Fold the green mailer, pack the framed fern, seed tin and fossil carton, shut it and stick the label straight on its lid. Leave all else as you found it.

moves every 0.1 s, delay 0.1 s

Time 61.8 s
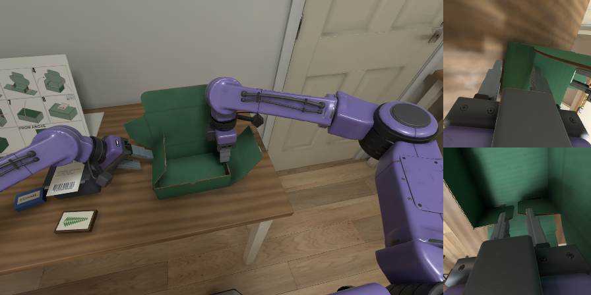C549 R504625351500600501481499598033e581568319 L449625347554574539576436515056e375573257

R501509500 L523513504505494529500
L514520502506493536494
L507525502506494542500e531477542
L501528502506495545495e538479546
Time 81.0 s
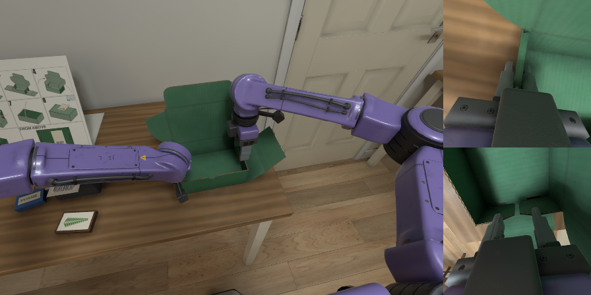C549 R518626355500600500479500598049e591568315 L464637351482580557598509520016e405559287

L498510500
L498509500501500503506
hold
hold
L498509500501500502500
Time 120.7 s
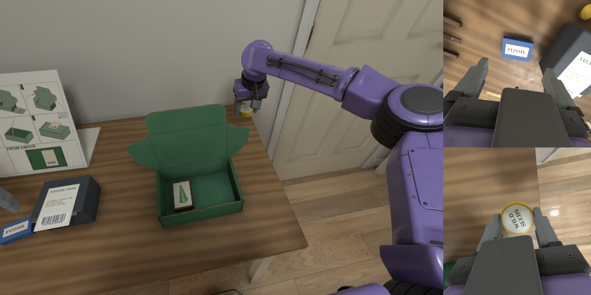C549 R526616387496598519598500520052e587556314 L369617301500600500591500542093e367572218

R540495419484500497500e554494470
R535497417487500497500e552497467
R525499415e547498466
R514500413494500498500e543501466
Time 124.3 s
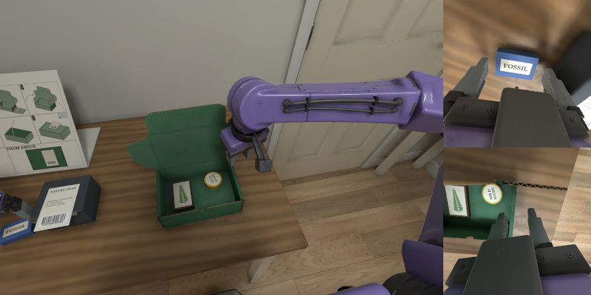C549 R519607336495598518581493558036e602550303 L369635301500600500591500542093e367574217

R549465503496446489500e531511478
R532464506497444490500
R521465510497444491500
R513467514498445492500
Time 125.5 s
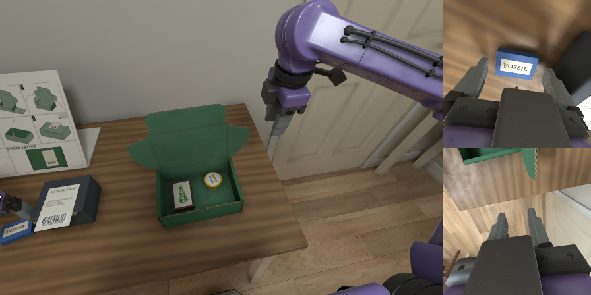C549 R533587343497600508480491598036e607552300 L369635301500600500591500542093e368574217

hold
L500501500500500500497
L500506500
L499512500500500500497
L499517500500500500496
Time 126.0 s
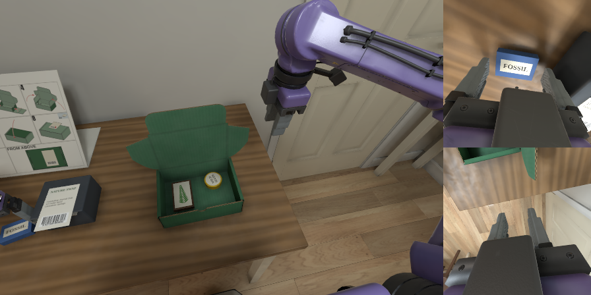C549 R533587343497600508480491598036e607552300 L369636301500600500591500542087e367574218

L499518500
L499514499
L500509499
hold
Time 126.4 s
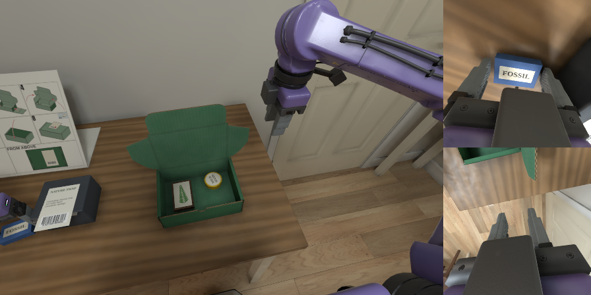C549 R533587343497600508480491598036e607552300 L369641301500600500591500542086e368574218

L500501500500500500497
hold
L500500500500500500497
hold
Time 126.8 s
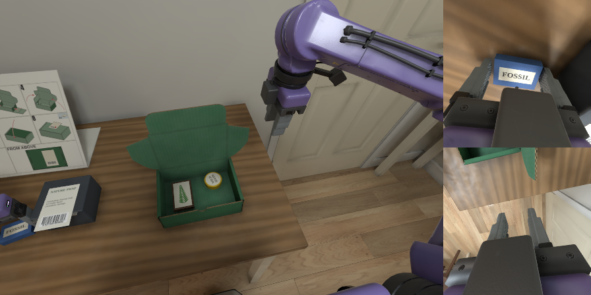C549 R533587343497600508480491598036e607552300 L369642301500600500591500542080e367574218

L500500500500500500497
hold
L500499500500500500497
hold
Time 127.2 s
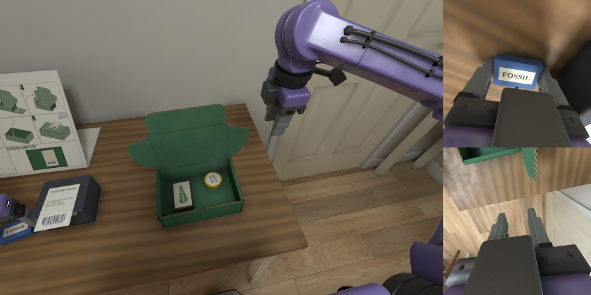C549 R533587343497600508480491598036e607552300 L369642301500600500591500542074e367574218

L500499500500500500497
L500500500
L500500500500500500497
hold
L500500500500500500497
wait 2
L500500500500500500497
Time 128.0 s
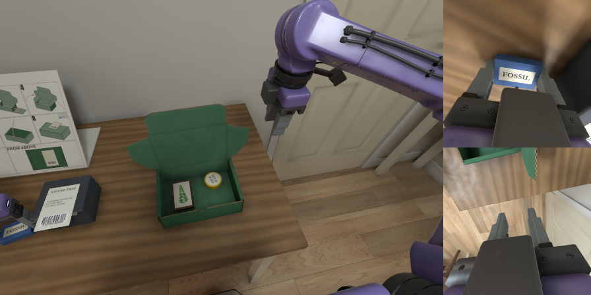C549 R533587343497600508480491598036e607552300 L369641301500600500591500542069e367574218

hold
L500498500
L500496500
L500491500
L500484500
L505470501
L512453502500501500500
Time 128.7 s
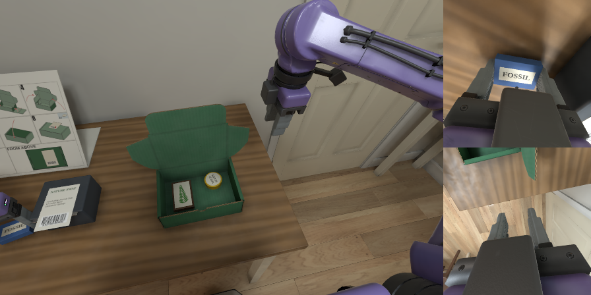C549 R533587343497600508480491598036e607552300 L369638301500600500591500542069e368574218

L524444504
L536447507500503500500
L552457510500504500500
L566470513499505500500
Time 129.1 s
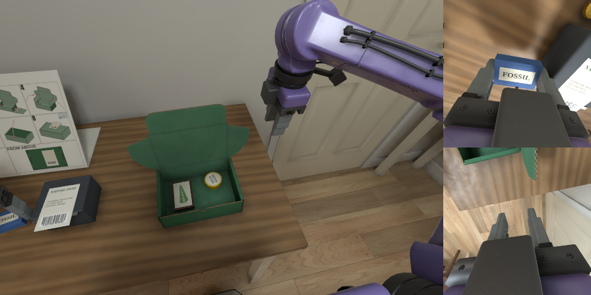C549 R533587343497600508480491598036e607552300 L375624302499600500591501541069e368571219

L582477517500505499497
L593484521500505498497
R506503504 L601495522499505498497e509465550
R504503506 L501501505499500501497 B500500500
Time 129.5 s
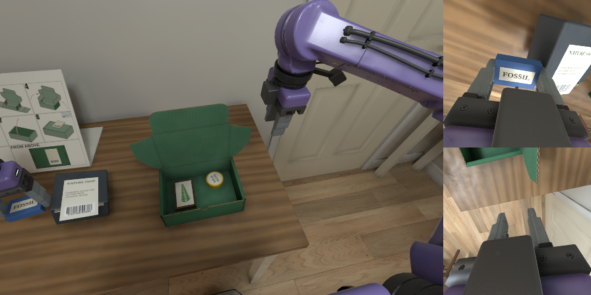C549 R533587343498600509480491598036e608552302 L391615306499600500593501536068e368566227

R499501504
R497500500 L497493501
L499495498501500500500
R500500499
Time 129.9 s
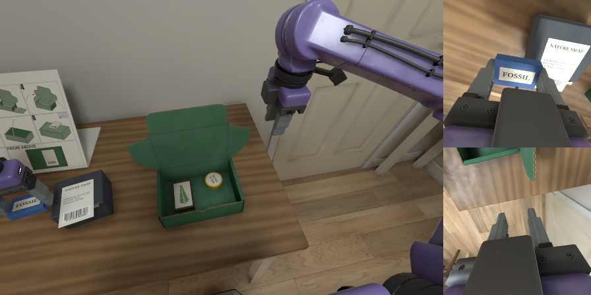C549 R533587343497600508480491598036e607551300 L391614306499600500593501535068e368565226

L500500499
L506501502
L516500503500501500500
L535498507500502499500
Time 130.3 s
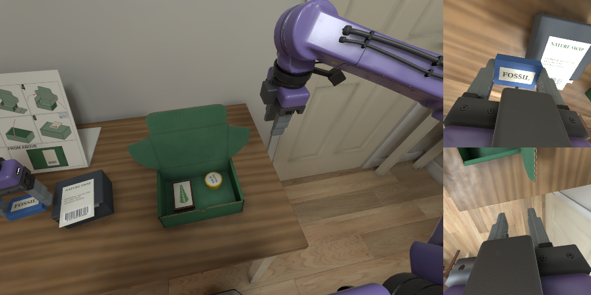C549 R533587343498600508480491598036e607552300 L392614306498600500593502536068e368564226

L555498510500503499500
R502500500 L572498514500504499500
L582499516500505499500e515466549
L588499516500505499500e521466556
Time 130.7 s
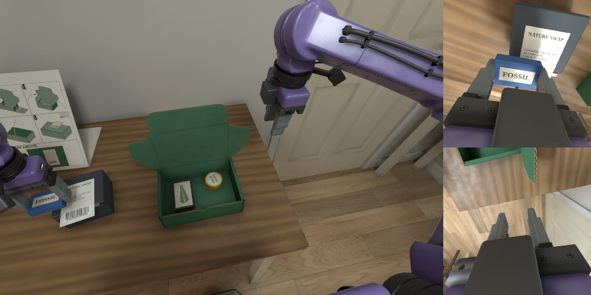C549 R533587343498600508480491598036e607552300 L408614309498600500594501533068e371556237

L590499515500505498500e527468559
L591500514500505498500e534469561
L591500513501504499500e541471561
L592501512501504499500e548474561
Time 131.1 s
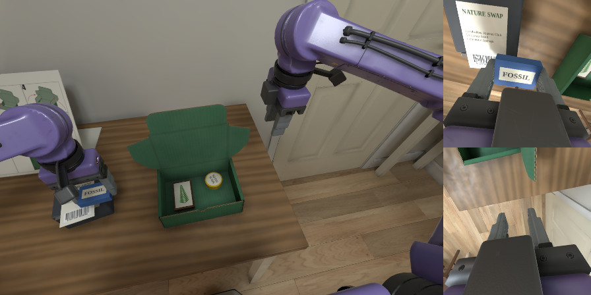C549 R533587343498600508480491598036e607552300 L434614313499600500596501528068e380546255

L593502511501504499500e553479559
L593503510500504499500e559483557
L592503510500504499500e564488553
L591505509500504499500e567492548
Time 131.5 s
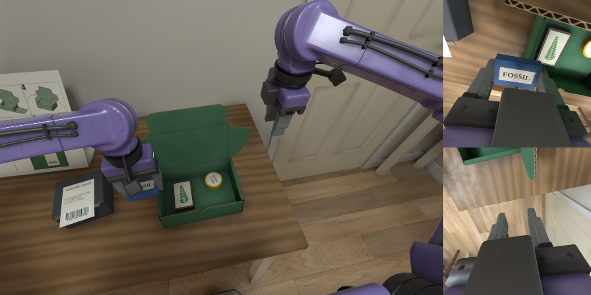C549 R533587343498600508480491598036e607552300 L461615317499600500597501524068e397540273

L589506509e569498543
L578510507501503499500
L563514507
L542528505
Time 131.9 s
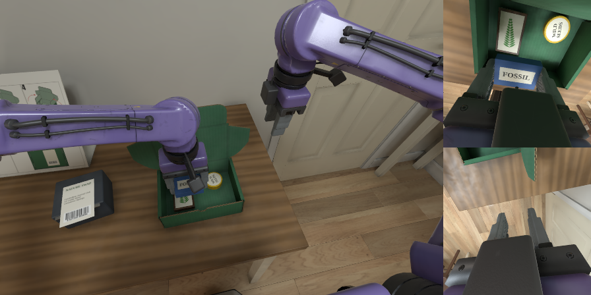C549 R533587343497600508480491598036e607552300 L487617319498600500598502521068e417539284

L526542505e524523519
L513551504
L506552503
L502545502
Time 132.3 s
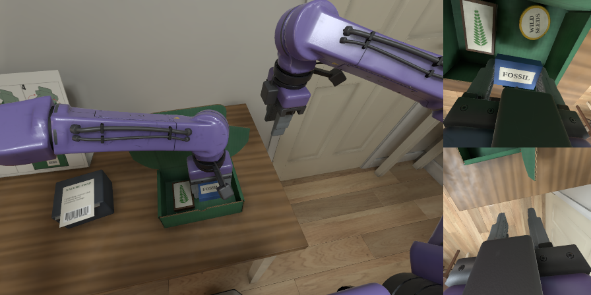C549 R533587343497600508480491598036e607552300 L496629320499600500598501520068e424546290

L501536501500500499510e503519508
L500524500e501515506
hold
hold
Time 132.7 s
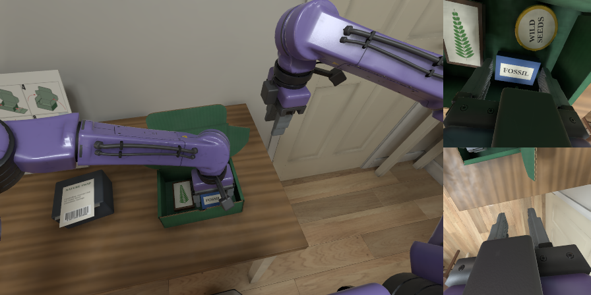C549 R533587343497600508480491598036e607552300 L496640321500600500598500520078e425551292

L500502500
hold
hold
R492500501500498500500 L499492500
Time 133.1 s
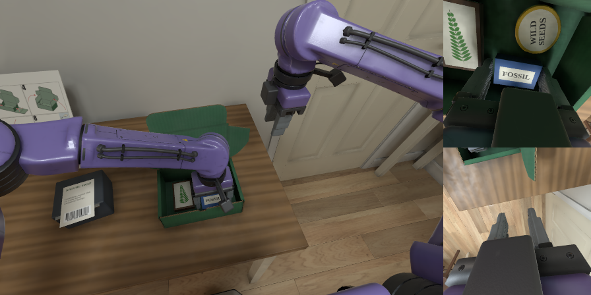C549 R533588343497600508480491598036e607552300 L496641321500600500598500520078e425552292

R485500503500496499500 L498481499
R479500505500494499500 L497461499e493480491
R477500505500494499500 L495444498500502500497e489473486
R483500504 L488431499501508500500e482470481
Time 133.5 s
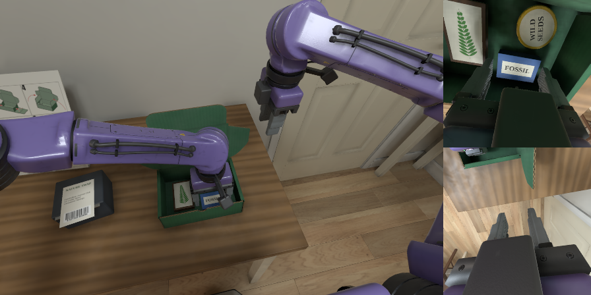C549 R529588344498600508475492597036e603551303 L495632321500600500598500520075e423547290

R490500502 L478425499501517501497e474471477
L464431500502530502500e462482476
L452440501502541502497e453493475
L442452502502549502500e447504474
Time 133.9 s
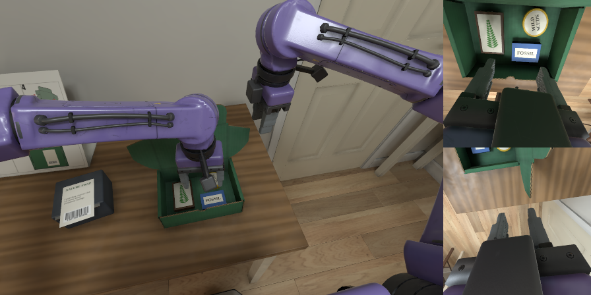C549 R526588344498600508474492596036e601550304 L487610321499600502600501496069e413540283

L435459502502553503497e444510471
L429463500502554503500e443515467
L424465497502554504497e444518463
L419468495502552504500e445521458
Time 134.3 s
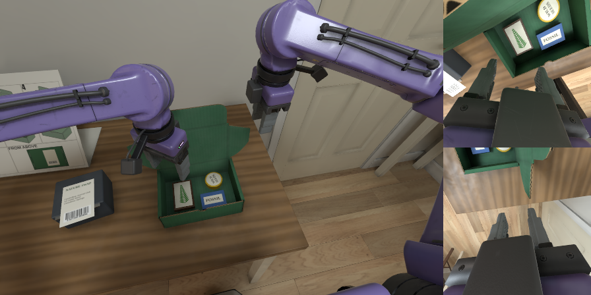C549 R526588344498600508474492596036e601550304 L467598321500600505583503444063e396543273

L416471493502549505497e450522455
L416475492501545505500e455523454
L421480491501541505497
L435486492500532504500
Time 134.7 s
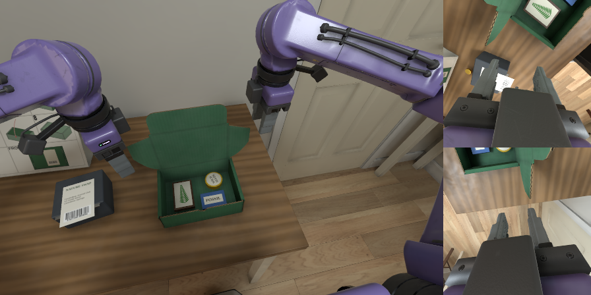C549 R526588344498600508474492596036e601550304 L442589319499600508546508412057e381550260

L451492493500523503497
L470496496500514502500
L485499498500507502497
hold
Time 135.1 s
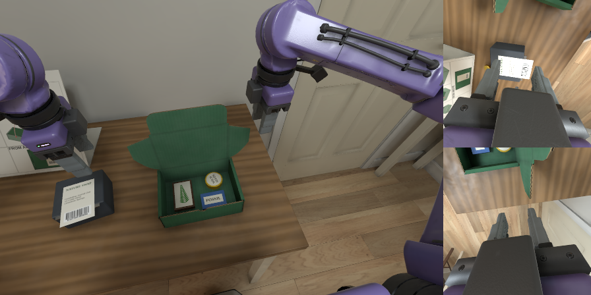C549 R526588344498600508474492596036e601550304 L430587318499600509527509404051e376554253

L498500500500501501497
hold
L500500500500500500497
hold
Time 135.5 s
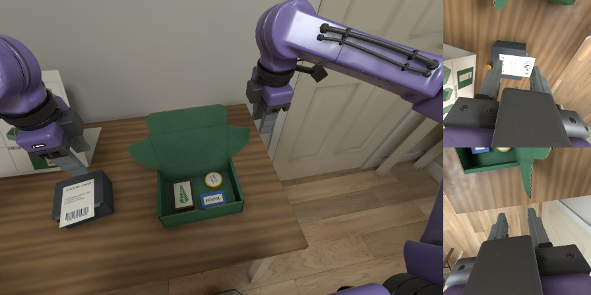C549 R526588344498600508474492596036e601550304 L429587318498600509526509404045e376554253

L500500500500500500497 B496500499
B485500494
L500499498500500500497 B469500488
B455501482
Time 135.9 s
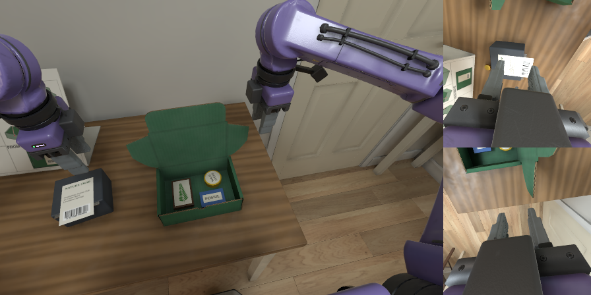C549 R526588344498600507474492596036e602550302 L430588317498600508527508404039e377554251

L502497494501500500497 B449501479
B453501481
L500501501500500500500 B466500487
B484500494
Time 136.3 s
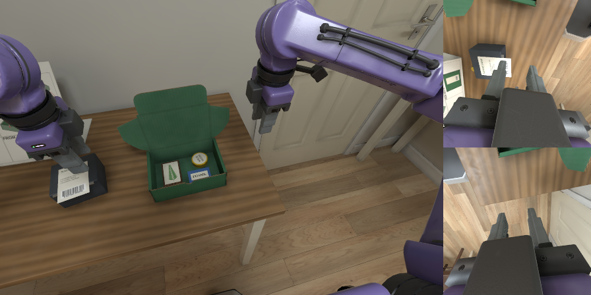C549 R526587345498600509474491596036e601550306 L429587318498600510527510404036e375554254

hold
hold
hold
hold
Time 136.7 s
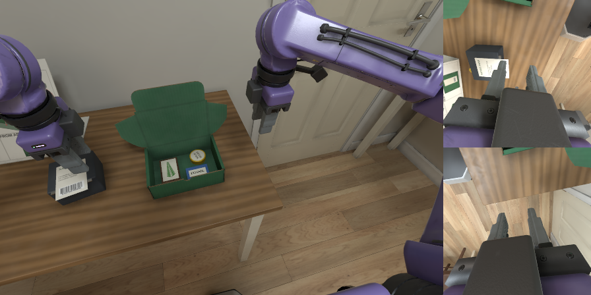C549 R526588344498600508474492596036e601550303 L430588317498600509527509404036e376554252

hold
hold
hold
L500500501
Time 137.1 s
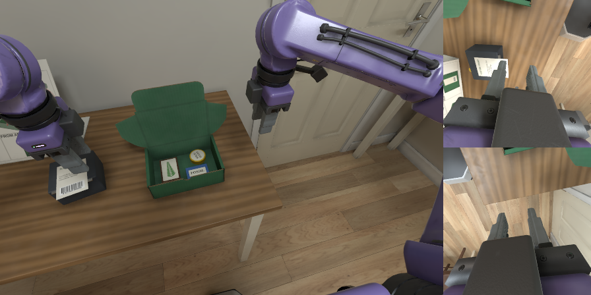C549 R526588344498600508474492596036e601550304 L430588318498600509527509404036e376554252

hold
hold
R494500508 L501500506
R486500518498500500500 L501501515499501500500
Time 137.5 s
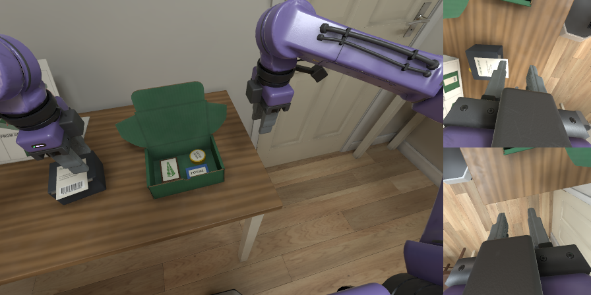C549 R526588345498600508474492596036e601550305 L430587318498600509527509404036e376554253

R472501537497500499500 L503501532498501499500
R459501553495500499500e440497529 L505501548496502499500
R450502565495500498500e422500532 L507501563495502499500
R446502569495499499500e411504529 L508502572495502499500
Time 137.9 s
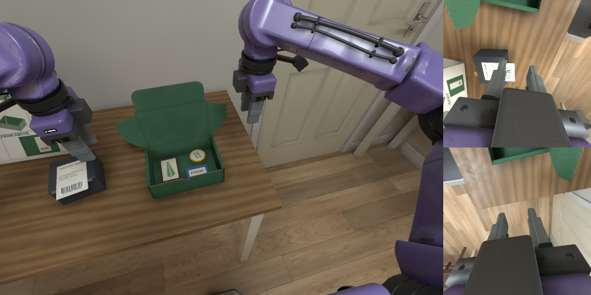C549 R516587358499600504473496596036e586549312 L431587330499600505525505403036e382552262

R453502559496499499500e417506520 L508501573496502499500
R464501544e432506512 L508501568496502499500
R479501525499500500500 L507501554
L506500539
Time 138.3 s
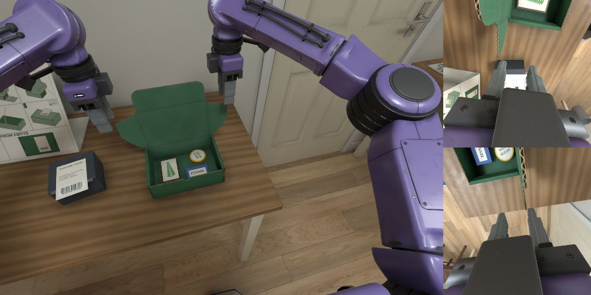C549 R504588373500600499473501596036e564550317 L433588350500600500523500403036e396552277

L504500523500501500500
hold
R499499500
R499499500
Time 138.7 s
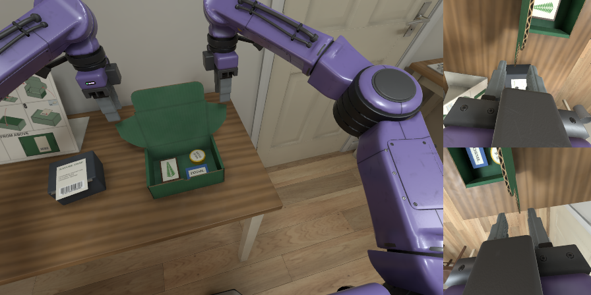C549 R503588375500600499473501596036e561551318 L434588356500600499522499403036e401552282

hold
hold
R500506501500500500497 L501506501499498500497
R500513502 L500513501499497500500
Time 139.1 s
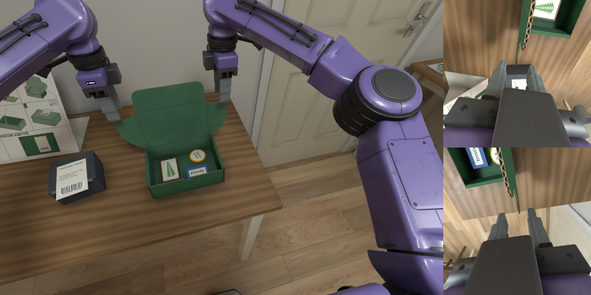C549 R503588375500600499473501596033e561551318 L434588356500600500522500403033e401552282

R500521503499500499497 L500521501499496500497e497513502
R500525503 L500526501
R500525501499501499497 L500526500500498500497
R500522500500500500500 L500522500
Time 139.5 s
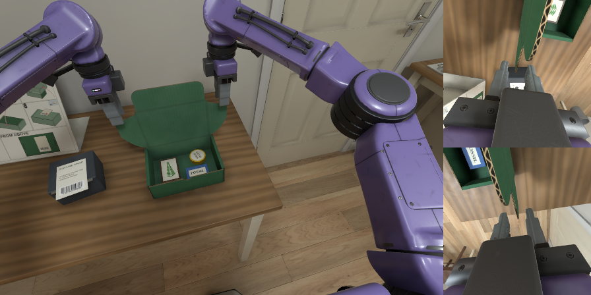C549 R503595376501600498473502596027e562553318 L434595357500600499526499403027e400556282

R500515499500500500497 L500515499500500500497
hold
R500503499500500500497 L500503500500500500497
R500501500 L500501500
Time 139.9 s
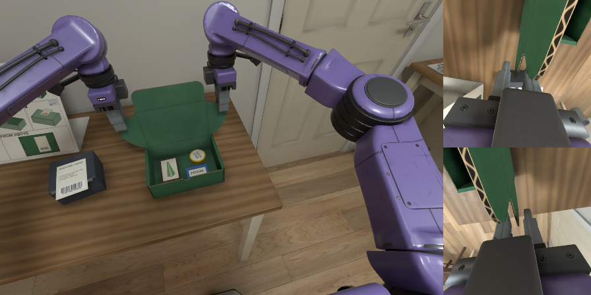C549 R503599375501600498473502596021e562555319 L434599357500600499526499403021e399558282

R500500500500500500497 L500500500500500500497
hold
R500500500500500500497 L500499500500500500497
hold
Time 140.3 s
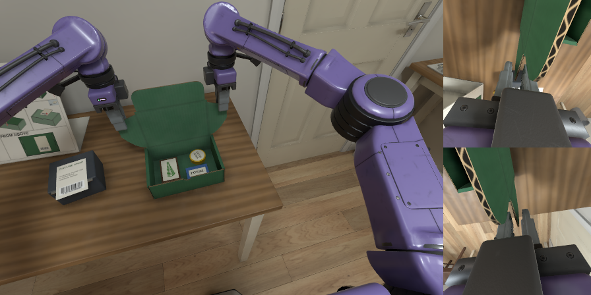C549 R503599376501600498473502596015e562555319 L434599357500600499526499403015e399558282

R500500500500500500497 L500499500500500500497
hold
R500499500500500500497 L500500500500500500497
hold
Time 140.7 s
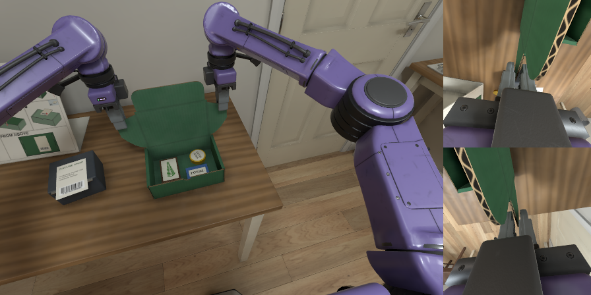C549 R503599376501600498473502596007e562555319 L434599357500600499526499403009e399557282

R500499500500500500497 L500500500500500500497
hold
hold
R500500499501502500500 L500500499500499500500
R501500495502508501500 L501500496502492500500
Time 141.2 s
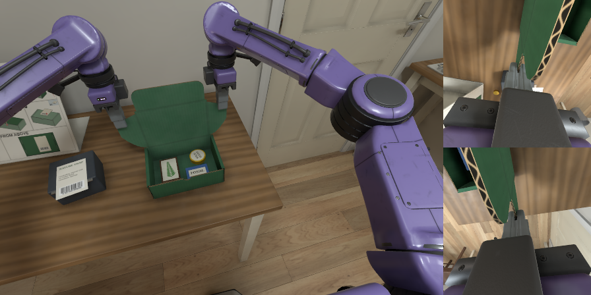C549 R503599376501600498473502596002e562555319 L434599357500600498526498403003e399557282

R502500491504517501500e518497498 L503500491504483501500
R502500485505530502500e525493496 L506500486505470501500
R501500481506541503500e526489494 L509501483506459500500e485490485
R499501478506550504500e525484492 L513501482507450499500e486487484
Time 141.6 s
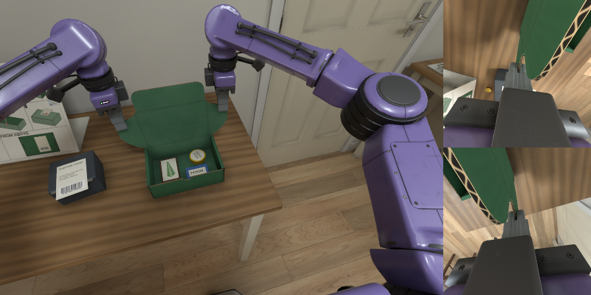C549 R503599372500600503498497600003e569553318 L435599354499600503549503413003e396555279

R496501476505555506500e521481490 L516501482508445498500e488485485
R492501475505559508500e517479490 L520501483508441497500e493482486
R489502475505561509500e512477489 L522502485509439496500e497480488
R486502476505561510500e507477489 L524502487509439494500e501480491
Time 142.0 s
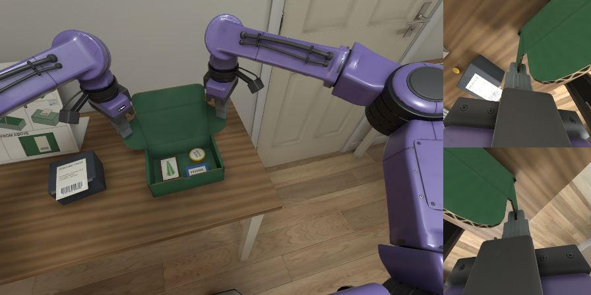C549 R502599365498599511554492584003e575547315 L440599348497599511589508455003e393550275

R484503478504560511500e501477489 L525503490509440493500e504480493
R483503481505556512500e499478490 L525504492510443492500e506481495
R484504483506551513500e499480490 L523505494512448492500e506482495
R487507483510541513500 L520507492515459494500e501485492
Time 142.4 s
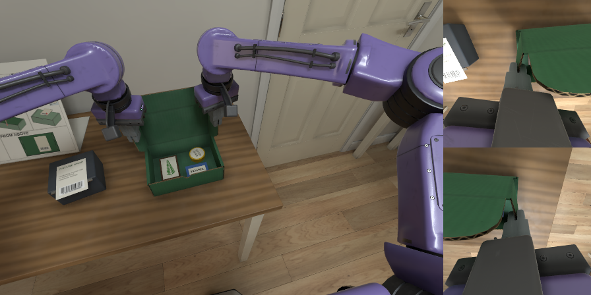C549 R497600359496598519593497537003e575540312 L448600345495598519599503515003e395544273

R493510482514529513500 L516510489519471497500e496489489
R499513481520516512500 L511514484523484501500
R503516480524506510500 L508517481526494504500
R506519481527499508500e522494489 L505520480527501508500
